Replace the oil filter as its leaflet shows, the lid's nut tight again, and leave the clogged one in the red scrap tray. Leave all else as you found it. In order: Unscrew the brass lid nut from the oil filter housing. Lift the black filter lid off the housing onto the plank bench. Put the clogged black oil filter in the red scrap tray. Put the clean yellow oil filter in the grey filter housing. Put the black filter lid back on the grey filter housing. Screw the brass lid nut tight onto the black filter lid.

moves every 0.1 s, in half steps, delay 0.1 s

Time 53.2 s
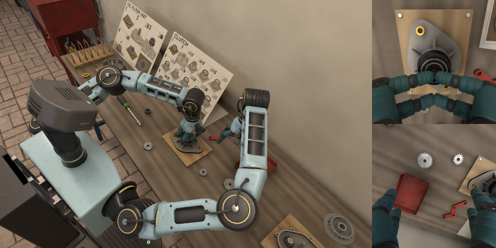C549 R555668369500600500412500548112t519434631i519566631m481566631r481434631e537637298 L515697397500600500565500576000t519509608i519492608m481495607r481505607e440638414

L507502523500344500500
L502502525502344499500
L498502526502344499500
L491502524501344497500
L489502518501372497500
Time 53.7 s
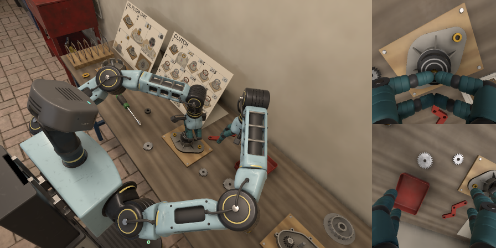C549 R555668369500600500412500548112t519434631i519566631m481566631r481434631e537637298 L515697401499600500460500592000t519509608i519492608m481495607r481505607e440635412

L491504511500420500500
L496504506500464500500
hold
hold
hold
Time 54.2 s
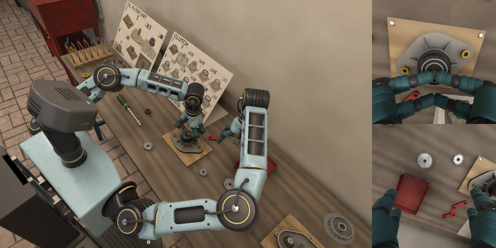C549 R555668369500600500412500548112t519434631i519566631m481566631r481434631e537637298 L515697403500600500431500572000t519509608i519492608m481495607r481505607e439634412

L498500501500500500500
hold
hold
hold
L497498499500500500500
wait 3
